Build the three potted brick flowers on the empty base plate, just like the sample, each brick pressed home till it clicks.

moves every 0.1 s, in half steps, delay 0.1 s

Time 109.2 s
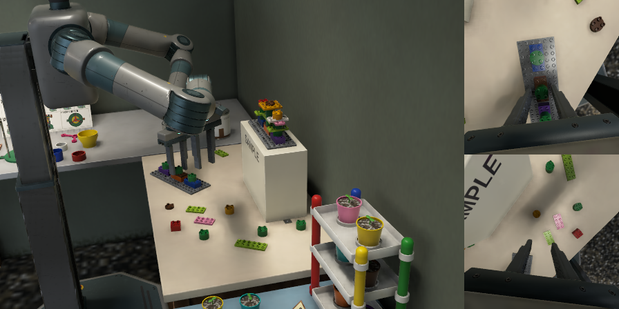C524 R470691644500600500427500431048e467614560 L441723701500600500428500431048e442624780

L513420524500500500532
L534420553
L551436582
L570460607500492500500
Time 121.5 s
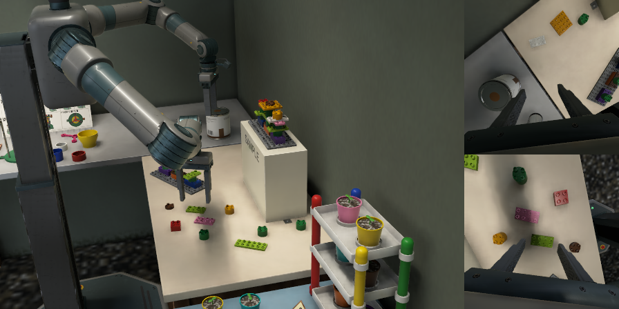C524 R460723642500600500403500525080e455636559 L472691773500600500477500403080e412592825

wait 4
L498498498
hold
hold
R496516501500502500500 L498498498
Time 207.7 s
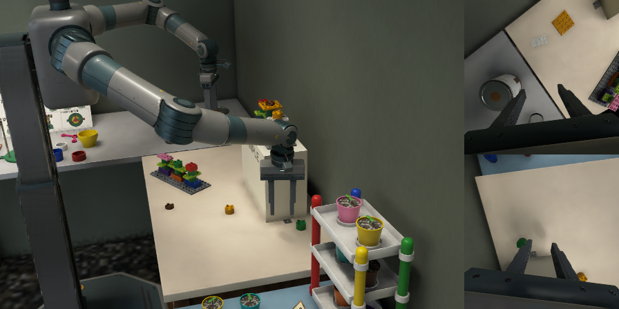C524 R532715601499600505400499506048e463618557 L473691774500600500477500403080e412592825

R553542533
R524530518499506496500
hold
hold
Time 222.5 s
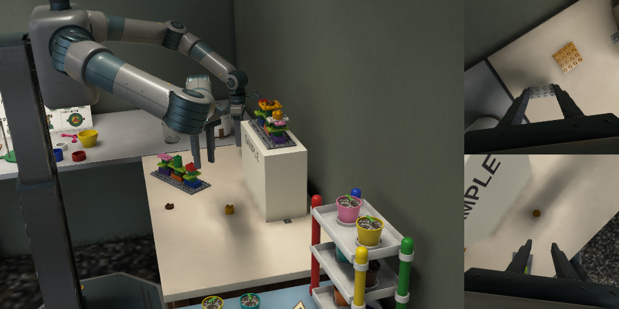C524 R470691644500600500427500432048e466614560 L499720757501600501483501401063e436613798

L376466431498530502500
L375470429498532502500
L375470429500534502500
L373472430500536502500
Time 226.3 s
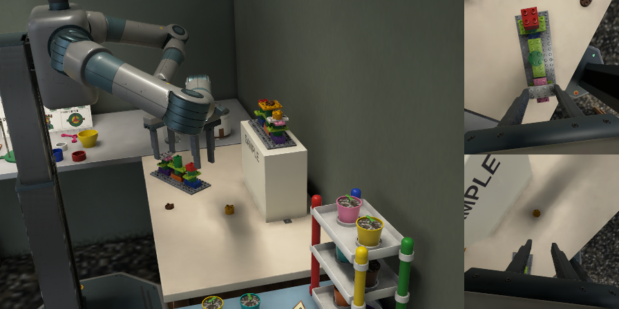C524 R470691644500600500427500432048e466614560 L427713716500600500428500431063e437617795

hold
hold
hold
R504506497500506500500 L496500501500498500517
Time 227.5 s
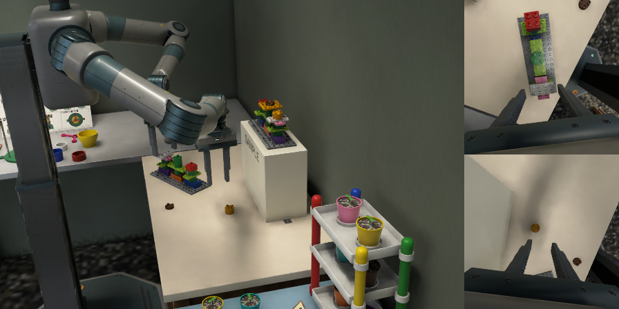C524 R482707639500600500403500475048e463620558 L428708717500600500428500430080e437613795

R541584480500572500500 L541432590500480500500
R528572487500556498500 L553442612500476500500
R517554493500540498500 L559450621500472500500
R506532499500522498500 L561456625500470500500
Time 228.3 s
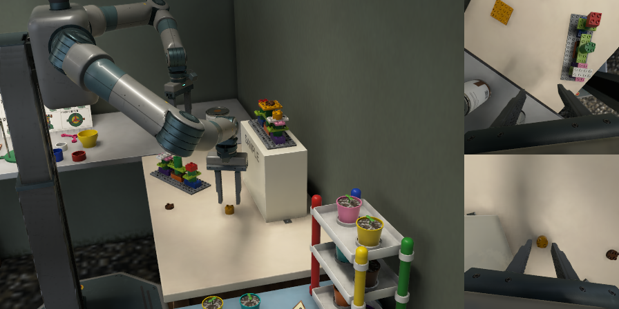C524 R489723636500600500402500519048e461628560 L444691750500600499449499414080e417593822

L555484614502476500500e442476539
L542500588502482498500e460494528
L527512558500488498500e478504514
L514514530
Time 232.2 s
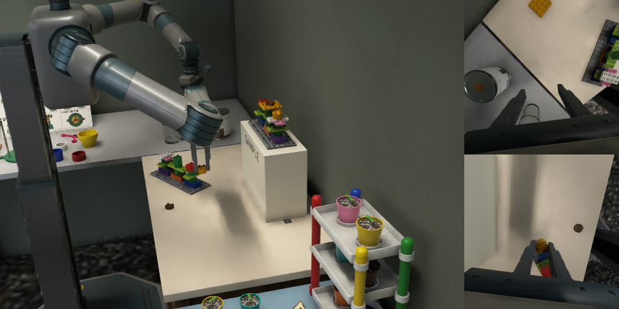C524 R464705668501600500402501481030e472631581 L454691769500600500462500407080e405589829

R404476621500456502500
R402480621500458502500
R404484623500458502500
R402488623500460500500
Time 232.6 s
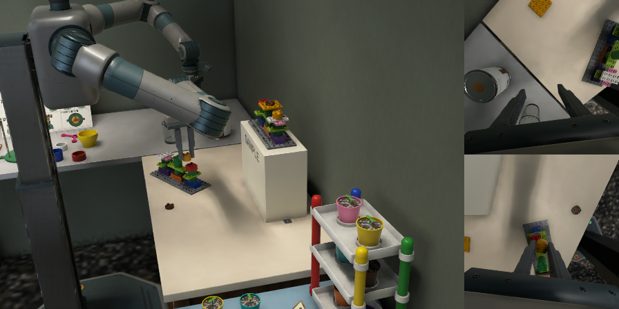C524 R449702687500600500409500458030e478635605 L454691769500600500462499407080e405589829

R402494621502460500500
R406502619502464500500
R412512609502466500500
R430524586502474500500
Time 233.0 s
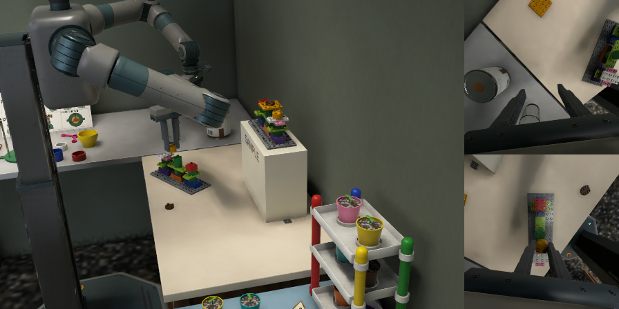C524 R435701706500600500420500440030e478638631 L454691769500600499462499407080e405589829

R453528557500480500500
R474524527
hold
hold
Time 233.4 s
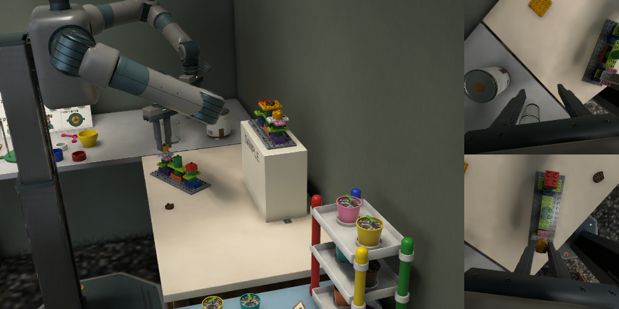C524 R427706716500600499427500432030e474641645 L454691769500600499462499407080e406589829

hold
hold
hold
hold
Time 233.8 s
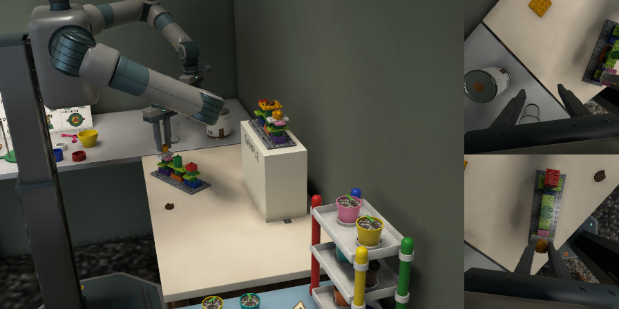C524 R427706716500600500427500432030e473641646 L454691769500600499462499407080e406589829

hold
R499498494
hold
hold
hold
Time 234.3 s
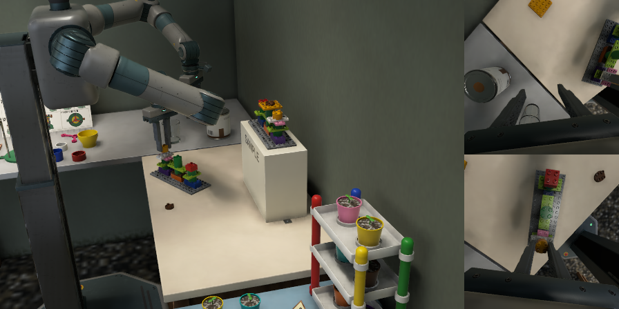C524 R427706716500600500427500432030e473641645 L454691769500600499462499407080e405589829

R500500498
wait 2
R499508496502502500500
R499514496502504500500
R499518496
R500516498
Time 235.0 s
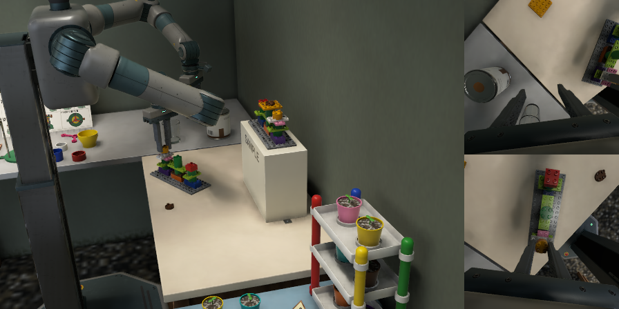C524 R427707716500600500426500432030e473642645 L454691769500600499462499407080e406589829

R500512498
R498510498
R498514498
R498522498
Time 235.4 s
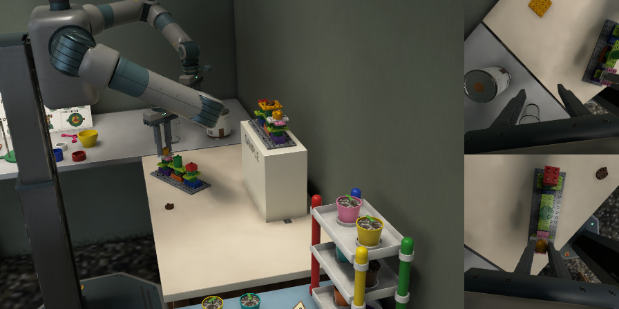C524 R427709716500600500426500433030e473643644 L454691769500600499462499407080e406589829

hold
hold
R500510498
R500502498
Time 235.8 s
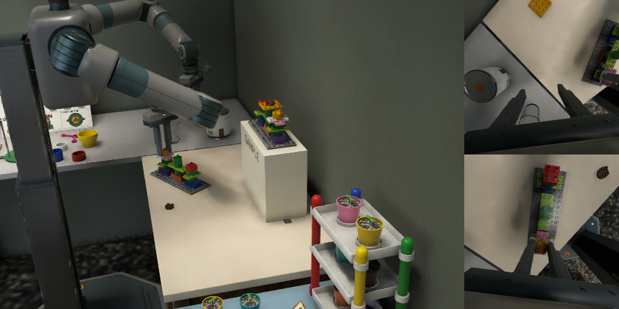C524 R427710716500600500426500433030e472644644 L454691769500600499462499407080e406589829

hold
hold
hold
R498498498
hold
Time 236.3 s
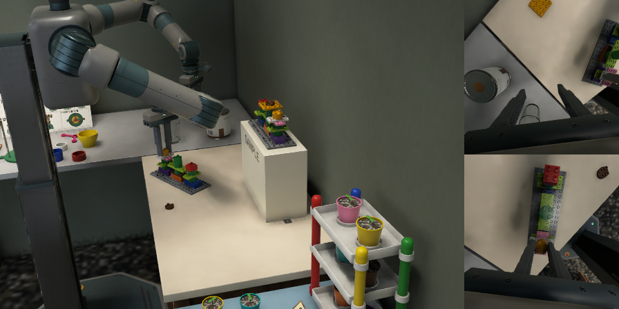C524 R427710716500600500426500433030e472644644 L454691769500600499462499407080e406589829

hold
hold
R500498498500500500518
hold
hold
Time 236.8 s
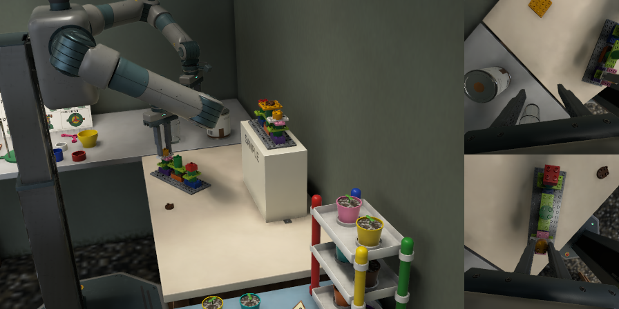C524 R427710716500600500426500433036e472644644 L454691769500600499462499407080e406589829

R500494498
R500484498
R504470497
R521458502500502500500
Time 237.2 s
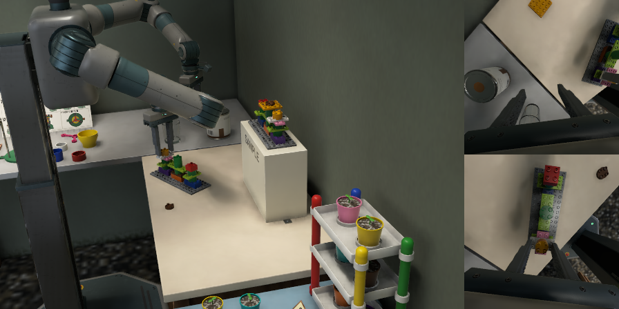C524 R427709716500600500426500433048e473643644 L454691769500600499462499407080e405589829

R546456508500504500532
R582470516500508500500
R614488522500512500500
R635506526500516500500
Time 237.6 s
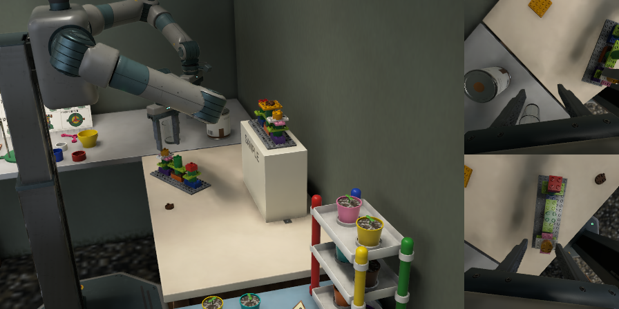C524 R433703717500600500425500434080e475639644 L454691769500600499462499407080e406589829

R643516529500518500500
R646522530502520498500
R648524530502522498500
R648526530502522498500
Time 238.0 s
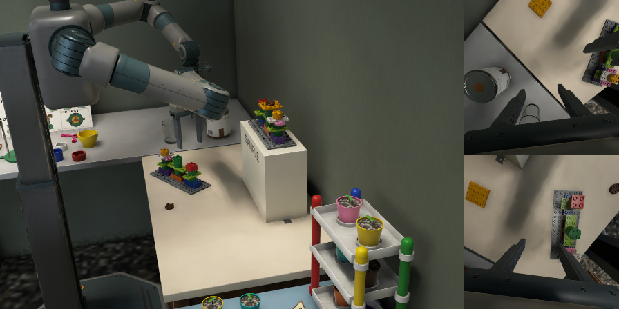C524 R455705722499600499419499441080e478635640 L454691769500600499462499407080e406589829

R646528530502522498500
R646530530502522498500
R646530530502520498500
R646532530502520498500
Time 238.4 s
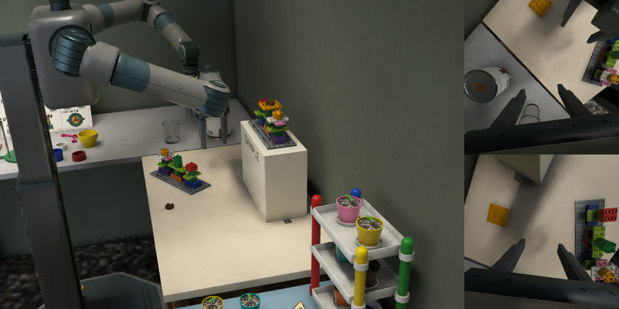C524 R478710727499600499413499451080e478633643 L454691769500600499462499407080e405589829

R643534529502520498500
R637538528502518498500
R627540526502516498500
R599542519501512496500
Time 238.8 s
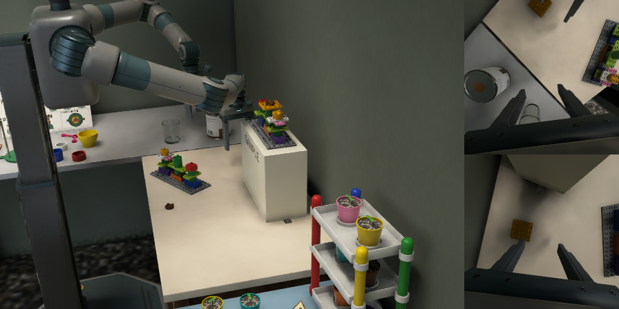C524 R501715732499600500408499461080e476632652 L454691769500600500462499407080e405589829

R567540512501510496500
R536530506
hold
hold
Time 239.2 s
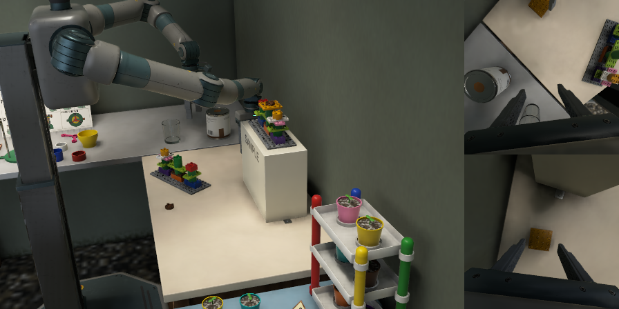C524 R514722735499600500406499467080e472632663 L454691769500600499462499407080e405589829

hold
R497500496
hold
R497500496
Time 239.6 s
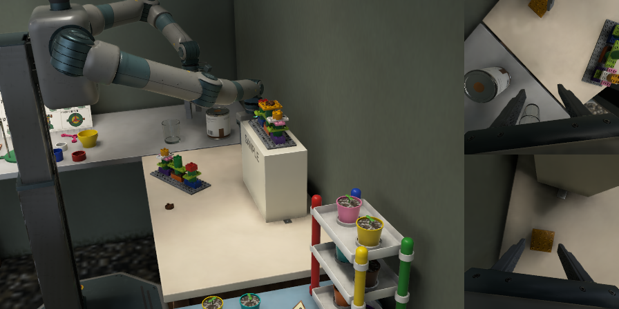C524 R515723735500600500406500467080e471632664 L454691769500600499462499407080e405589829

R497512496
R497530496
R497544496500502500500
R495548497
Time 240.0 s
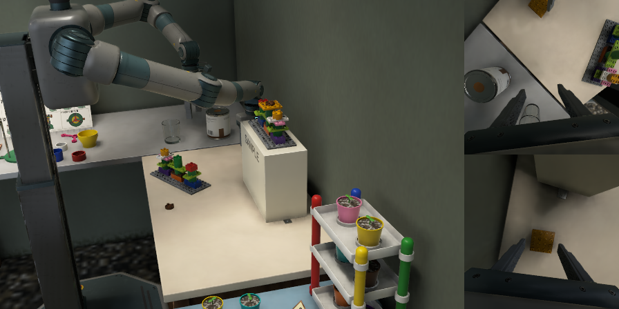C524 R515725735500600500406500467080e471633665 L454691769500600499462499407080e405589829

R495536497
R497524496500500500492
hold
R497504496500498500460
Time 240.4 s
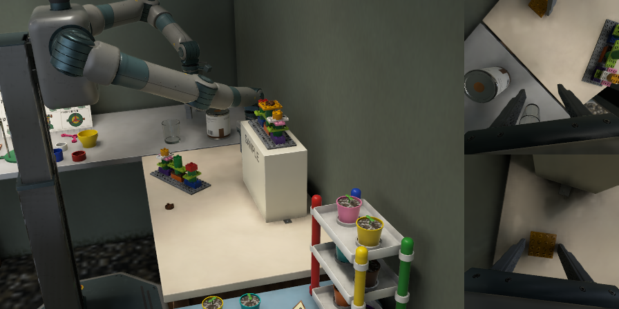C524 R515732735500600500405500468073e467636669 L454691769500600499462499407080e405589829

R497498496500500500460
R497498496500500500490
R497498496500500500490
R497496496500500500490
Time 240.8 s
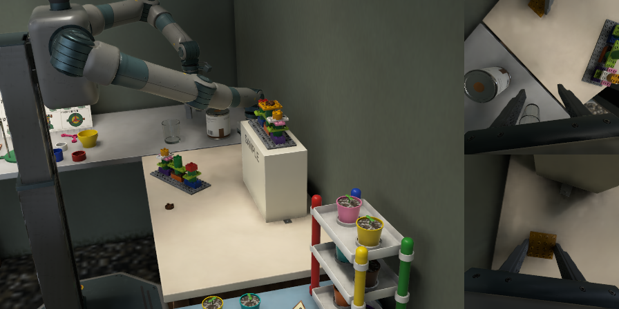C524 R515732735500600500405500468063e466636670 L454691769500600499462499407080e405589829

R497486494
R495472495
R486448490e533480455
R470428483502496500500
R444424472502492500500
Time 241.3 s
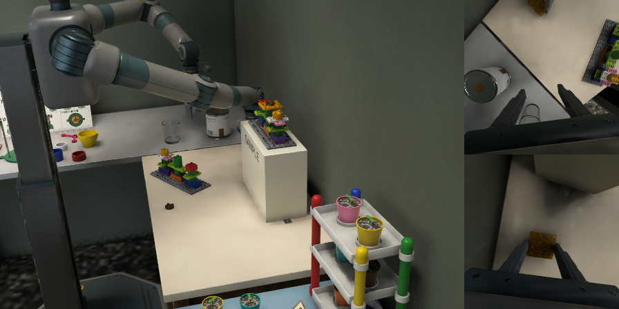C524 R515729735500600500405500468063e468635667 L454691769500600499462499407080e405589829

R417430458500488500500
R395440450498484502500
R382448444498482502500
R376452441498480502500e521500413
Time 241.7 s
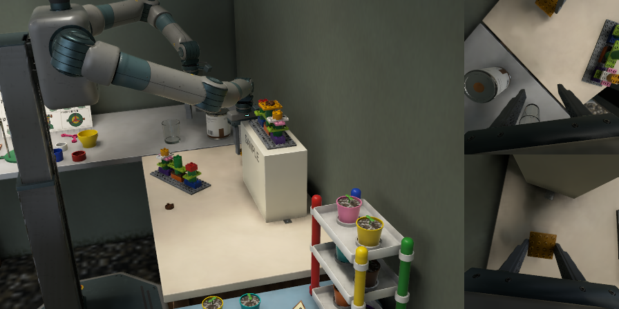C524 R505719730501600500407501463063e476633651 L454691769500600499462499407080e405589830

R373456438500478502500e518498420
R371458438498478502500e513496428
R371460438498476502500e509498439
R369462438498476502500e505502448
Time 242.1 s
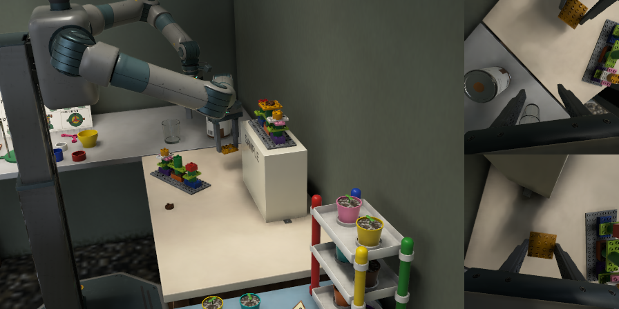C524 R486712721501600501412501453063e480633637 L454691769500600499462499407080e405589830

R371462438498476502500e504502455
R369464438498478502500e501504463
R369466438498478502500e501504469
R371472440498480502500
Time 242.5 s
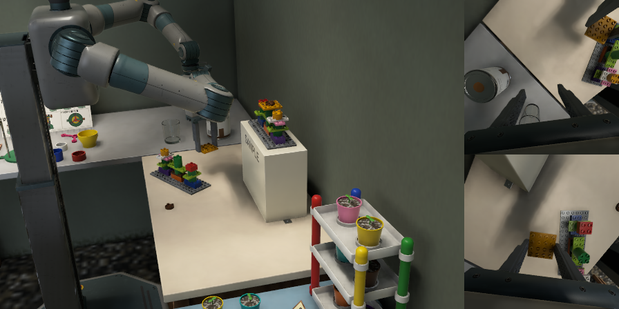C524 R466706712501600500419501442063e481633629 L454691769500600499462499407080e405589830

R376480441498482502500
R395492450498484502500
R425506465500488502500
R455512478
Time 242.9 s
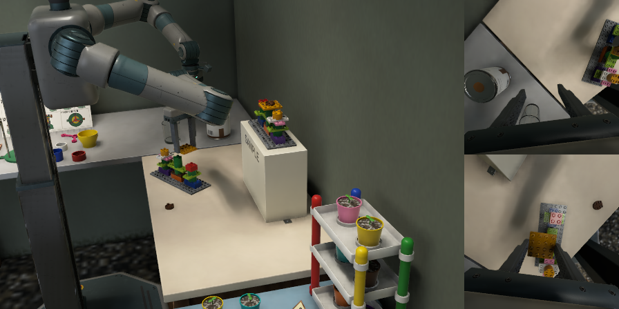C524 R447702703501600500425501434063e480635626 L454691769500600499462499407080e405589830

hold
R491506494
hold
hold
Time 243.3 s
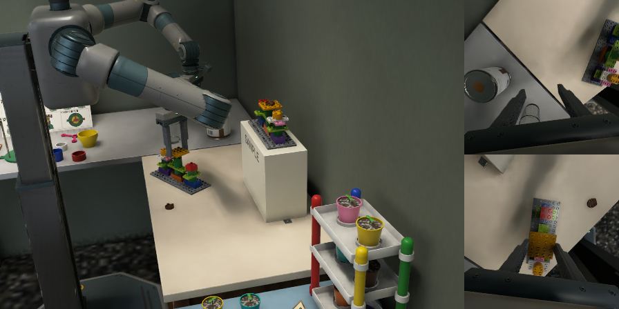C524 R441704701500600500427500432063e479637625 L454691769500600499462499407080e405589829

hold
R498500498
R498506498
R498514498
R498518498
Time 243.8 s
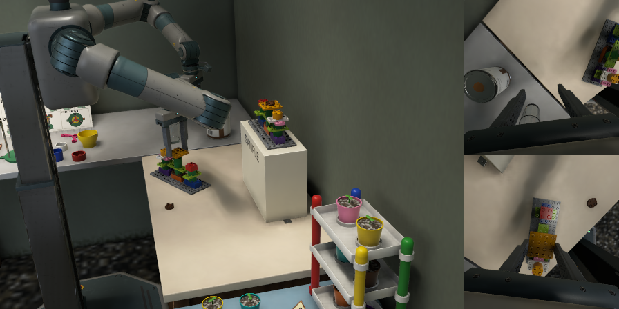C524 R441704701500600500427500432063e479637625 L454691769500600499462499407080e405589829

R498516498
hold
R500504498
hold
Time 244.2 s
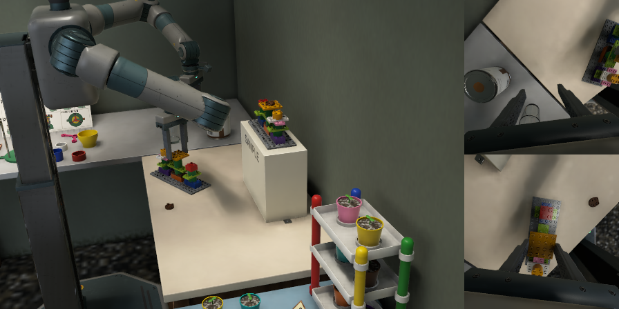C524 R441707701500600500427500432063e478639625 L454691769500600499462499407080e405589829

R498500498
hold
R499500496
R499502496
R500504498
R500512498
R500520498
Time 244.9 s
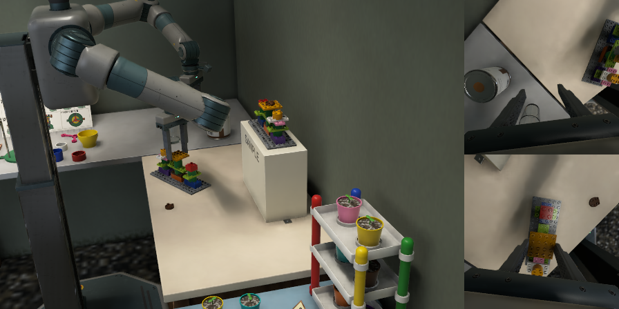C524 R441707701500600500427500432063e478639624 L454691769500600499462499407080e405589829

R499522496
R499518496
R499508496
R499500496
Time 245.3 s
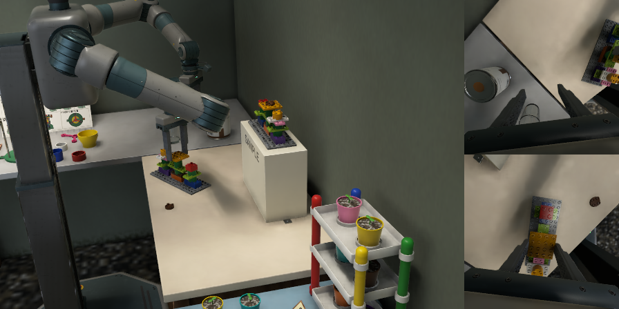C524 R441708701500600500427500432063e477639625 L454691769500600499462499407080e405589829

hold
hold
hold
hold
R499498496500500500517
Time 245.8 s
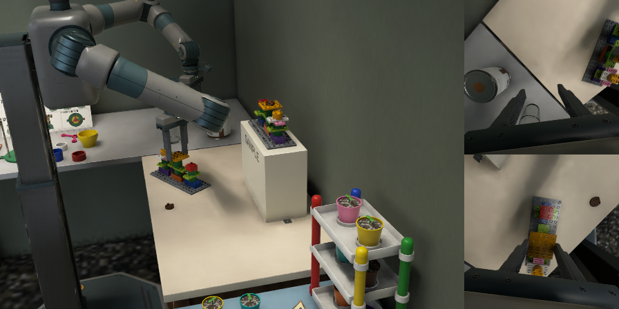C524 R441708701500600500427500432063e478639624 L454691769500600499462499407080e405589829

hold
R498496498
R498492498
R498484498
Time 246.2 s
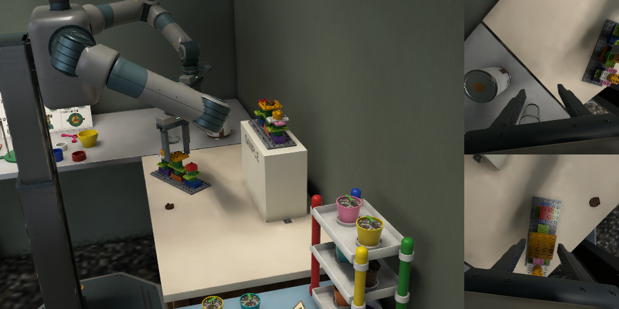C524 R441708701500600500427500432080e478639624 L454691769500600499462499407080e405589829

R497472496
R497458484500498500500
R496448466500494498500
R494458434500486498500
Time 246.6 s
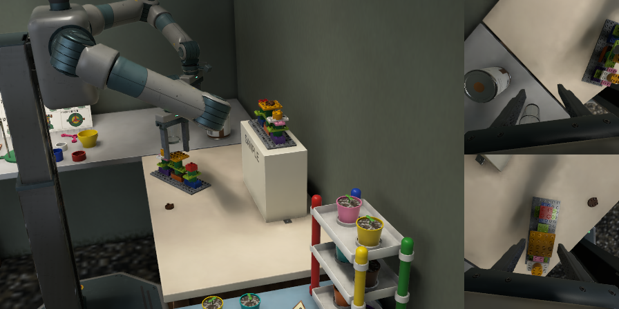C524 R441705701500600500427500432080e478638624 L454691769500600499462499407080e405589829

R490478402500478500468
R488502378500470500500
R486520366498466500500
R485534362498462500500
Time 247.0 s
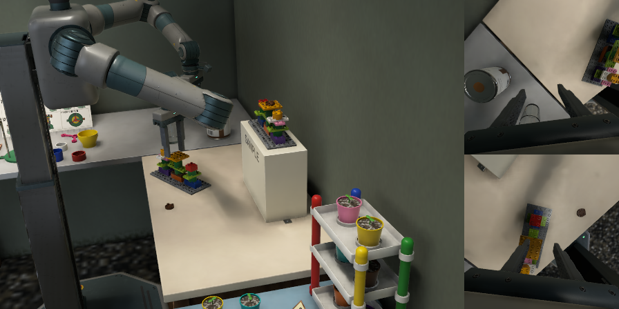C524 R440700689500600501434501425048e480634614 L454691769500600499462499407080e405589829

R486546366498462500500
R487556370500460500500
R487564374500462500500
R487572384500464500500
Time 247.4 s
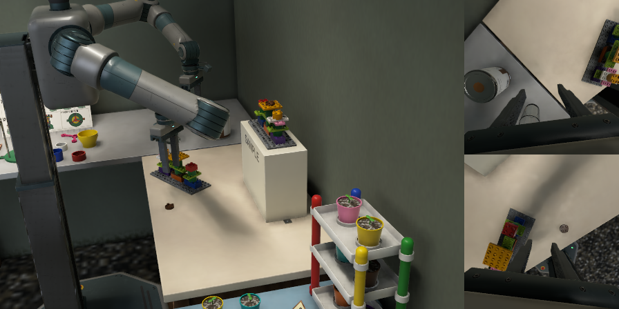C524 R438707668500600500451500413048e476633593 L454691769500600499462499407080e405589830

R488576399500468500500
R491570428500474500500
R494556454498482500500
R496536480
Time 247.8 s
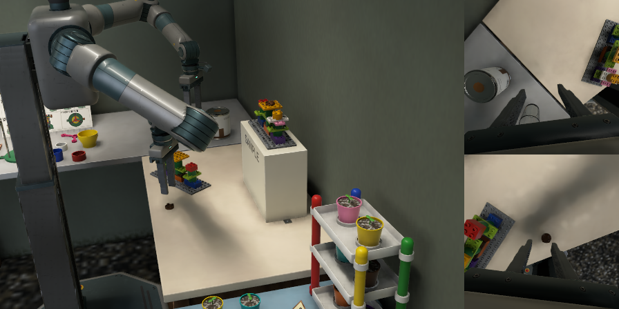C524 R436718651500600500468501405048e469633575 L454691769500600499462499407080e405589830

hold
hold
hold
hold
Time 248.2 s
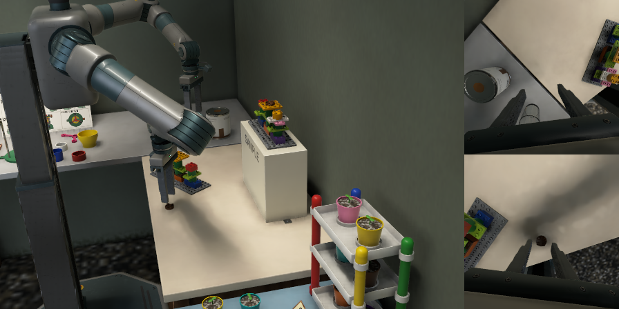C524 R436723649500600500472500404048e467634573 L454691769500600499462499407080e405589829

hold
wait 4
R500512500
R500528502502498500500
R500538500
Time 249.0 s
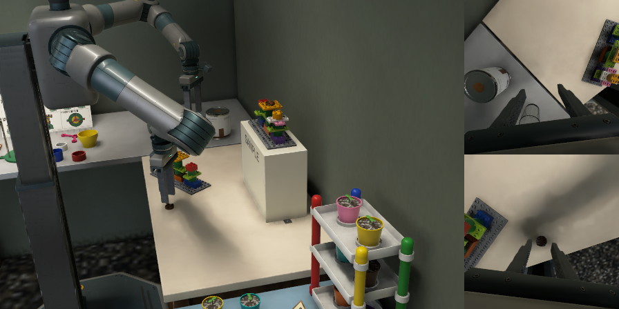C524 R436724649500600500472500404048e467634574 L454691769500600500462499407080e405589829

R500540500
R498530498
R498520500500500500492
hold
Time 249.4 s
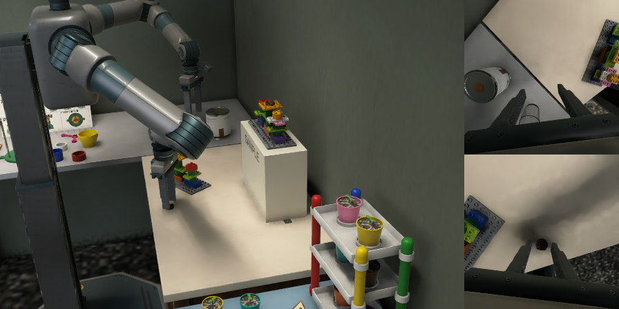C524 R437730649500600500472500404048e466637574 L454691769500600500462499407080e405589829

R500504500500498500460
R498500498500500500460
hold
hold
R498496498
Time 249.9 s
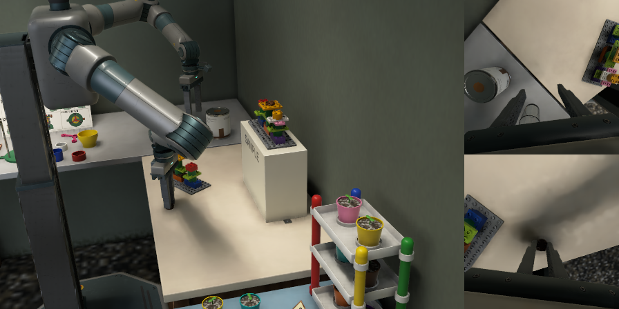C524 R437731649500600500472500404025e466637574 L454691769500600500462499407080e405589829

R498486500
R500468500
R501436506500504500500
R501408518500510500500e529462515
R502392544500518500500e543464545
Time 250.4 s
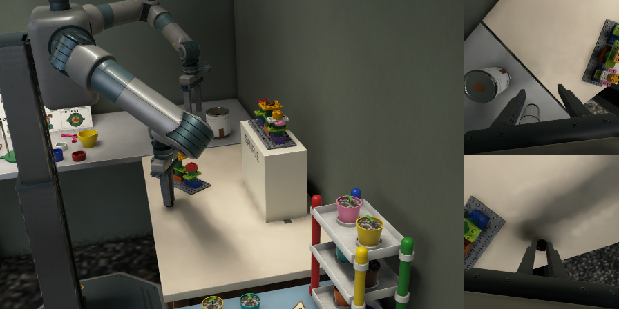C524 R437727649500600500472500404025e466635573 L454691769500600500462499407080e405589829

R503394573500526500500
R505404597498532500500
R507416615498536500500
R508426625500538500500
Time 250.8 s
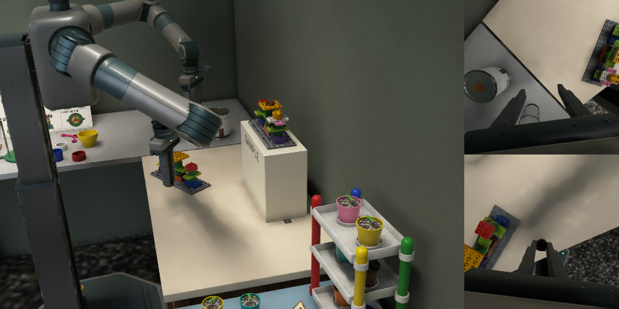C524 R437711658500600500461500408025e473631582 L454691769500600500462500407080e405589829

R507436631500538500500
R508448633500538500500
R508458635500536500500
R510476632502534500500
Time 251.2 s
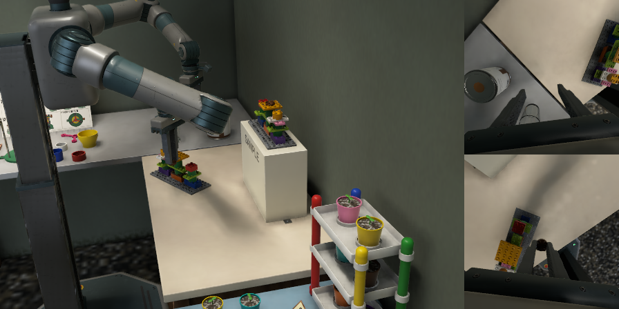C524 R439700678500600500443499418025e480631604 L454691769500600500462499407080e405589829

R510494620502530500500
R506512590502522500500
R504524556502516498500
R500522524
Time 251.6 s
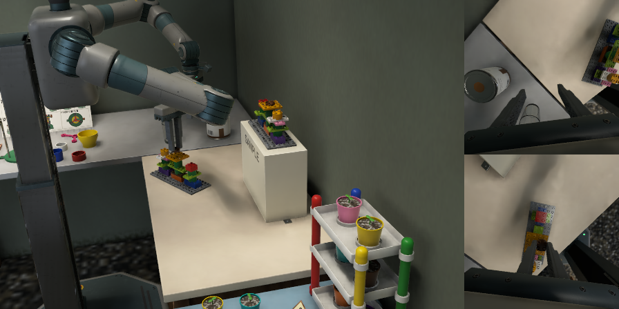C524 R441698698499600499430499429025e481633623 L454691769500600499462499407080e405589829

hold
hold
hold
hold
